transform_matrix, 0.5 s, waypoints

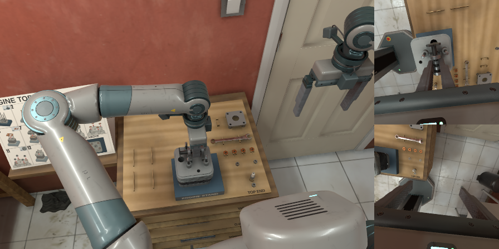R 454 -259 384, 0 0 -100, 0 -100 0, 128. L 465 98 221, 0 0 -100, 100 0 0, 17. Base. Camera -5 151 1017, 59 -4 -81, -12 -99 -4
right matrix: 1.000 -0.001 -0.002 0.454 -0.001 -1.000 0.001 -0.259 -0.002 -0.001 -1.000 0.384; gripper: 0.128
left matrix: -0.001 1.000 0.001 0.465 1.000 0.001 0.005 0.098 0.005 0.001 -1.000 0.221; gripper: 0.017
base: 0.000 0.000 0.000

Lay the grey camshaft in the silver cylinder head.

right matrix: 1.000 -0.001 -0.003 0.454 -0.001 -1.000 0.001 -0.259 -0.003 -0.001 -1.000 0.384
left matrix: -0.001 1.000 0.024 0.463 1.000 0.001 0.000 0.096 0.000 0.024 -1.000 0.208; gripper: 0.009
